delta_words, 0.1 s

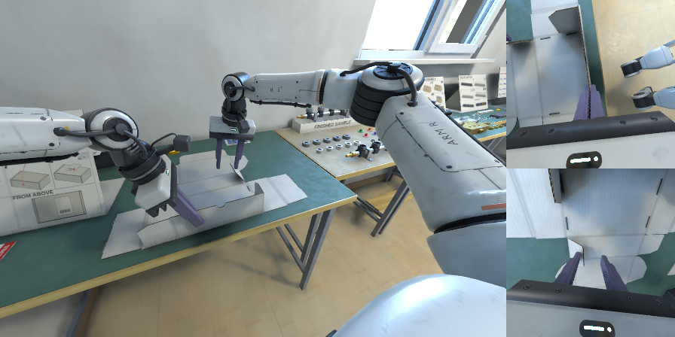R -90 310 500, -20 97 14, -96 -16 -23, 50. L -138 335 282, 32 94 13, 36 1 -93, 3. Base. Head -32 33. Camera 385, 0 55 84, 100 0 0

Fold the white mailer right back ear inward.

R right 12 up 13 away 4 tipnear 4 cw 20 tipright 1 open 24 L right 1 down 11 near 1 tipnear 1 close 3 B500500500
